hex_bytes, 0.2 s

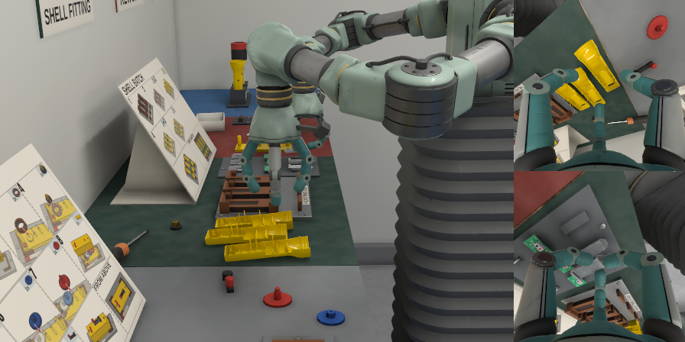R 107 471 1616, 1 100 -2, 47 -2 -88, 19, tips 0 -19 133, 13 7 130, -16 10 133. L 23 386 1089, 0 100 0, -5 0 -100, 70, tips 0 43 147, 37 -21 146, -37 -21 146. Base. Camera 519, -1 31 95, 100 3 0

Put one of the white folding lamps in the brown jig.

62097F80C7D47EA80DF898008008008008008008008008007FA805805800800800828800800800800800800800800800800800800
